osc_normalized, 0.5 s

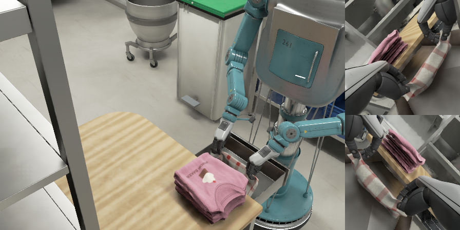R 437 -80 788, 12 0 -99, 98 14 12, 2, tips 13 41 123, 22 56 124, 4 60 125. L 440 101 787, 12 0 -99, -96 24 -12, 0, tips 18 -41 123, 24 -56 125, 5 -56 125. Base. Camera 1332 577 1848, -54 -57 -62, -73 68 0

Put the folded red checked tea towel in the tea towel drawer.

[-0.141, -0.005, -0.109, 0.001, 0.111, -0.011, 1.00, 0.000, 0.000, 0.000, 0.000, 0.000, 0.000, 0.000, 0.000, 0.000, -0.142, -0.003, -0.108, 0.004, 0.117, 0.000, 1.00, 0.000, 0.000, 0.000, 0.000, 0.000, 0.000, 0.000, 0.000, 0.000, 0.000, 0.000, 0.000]
